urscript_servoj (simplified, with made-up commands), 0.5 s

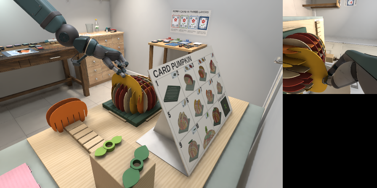R joints 84 86 53 -22 -59, 124 -788 1023, -45 -61 -65, 76 -65 8, 0, tips 16 40 125, 17 52 126, 6 44 66. Torso joints 941. Base. Camera -455 -863 1246, 88 1 -47, 2 -100 1
servoj([1.4631, 1.5088, 0.9311, -0.3786, -1.0340])
rq_move(255)
set_thumb([0.016, 0.040, 0.125])
set_index([0.017, 0.052, 0.126])
set_middle([0.006, 0.044, 0.066])
set_torso([0.941])
set_base([0.000, 0.000, 0.0000])

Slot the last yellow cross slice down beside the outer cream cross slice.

servoj([1.4619, 1.5201, 0.9199, -0.3800, -1.0337])
set_thumb([0.017, 0.047, 0.123])
set_index([0.017, 0.047, 0.125])
set_middle([0.006, 0.044, 0.067])
set_base([0.000, 0.000, -0.0001])
